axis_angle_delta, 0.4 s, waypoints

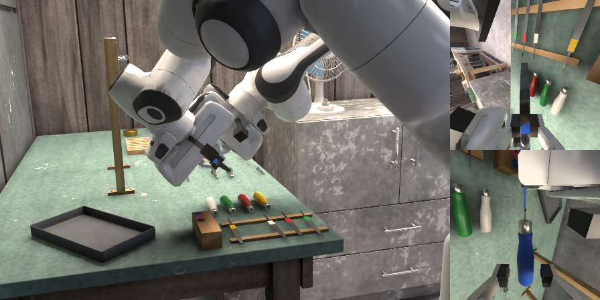R 730 99 143, 35 61 -71, 35 61 71, 39. L 654 165 135, -34 -62 -70, 36 61 -71, 11. Camera -42 993 424, 61 -76 -24, -78 -62 -3

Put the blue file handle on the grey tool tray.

right position: -2.3 -3.8 4.5; rotation: -0.57 0.54 0.62 0.1
left position: 2.1 4.0 -0.2; rotation: 0.74 -0.36 0.58 9.4; gripper: 0.0
